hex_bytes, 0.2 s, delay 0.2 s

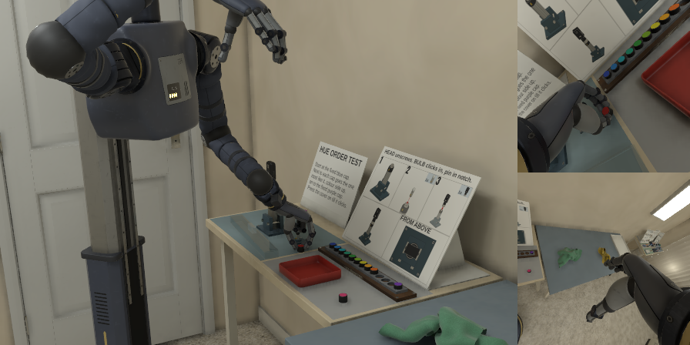R -18 101 1239, 0 100 0, 92 0 -39, 96, tips 15 -12 123, 21 106 124, 4 106 125, -13 107 122, -28 104 102. L 87 685 1786, 0 100 0, -97 0 -24, 12, tips 16 -36 123, 23 -64 125, 5 -62 124, -10 -40 62, -21 -39 56. Base. Camera 705, -1 25 97, 100 4 0

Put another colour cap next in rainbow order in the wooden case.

8008008008008008000008008008008008008008008008008008008008008008008907C3734800800800FF08008008007FD8137F58008008008018007EE7F98097F1800800800
